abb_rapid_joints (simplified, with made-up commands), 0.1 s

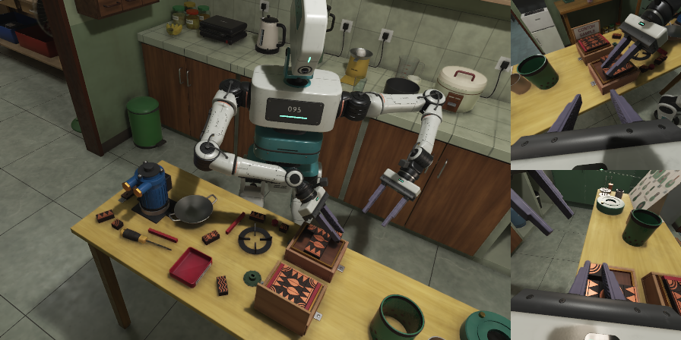R joints 76 12 -97 100 -137 40 43, 448 192 112, 33 69 -64, 90 -43 0, 28. L joints 81 107 -97 128 -67 34 -42, 392 319 159, 53 -52 -67, -70 -71 0, 69. Torso joints 355. Base. Camera 1266 -99 1056, -76 -1 -65, -8 99 7
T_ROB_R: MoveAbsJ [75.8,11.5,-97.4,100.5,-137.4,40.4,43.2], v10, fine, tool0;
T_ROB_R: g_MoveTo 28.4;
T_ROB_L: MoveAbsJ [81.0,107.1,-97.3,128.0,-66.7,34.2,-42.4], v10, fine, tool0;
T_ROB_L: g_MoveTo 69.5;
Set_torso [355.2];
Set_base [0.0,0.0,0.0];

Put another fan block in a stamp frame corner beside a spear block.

T_ROB_R: MoveAbsJ [74.6,11.8,-97.7,100.2,-138.8,39.9,43.2], v80, fine, tool0;
T_ROB_R: g_MoveTo 0.2;
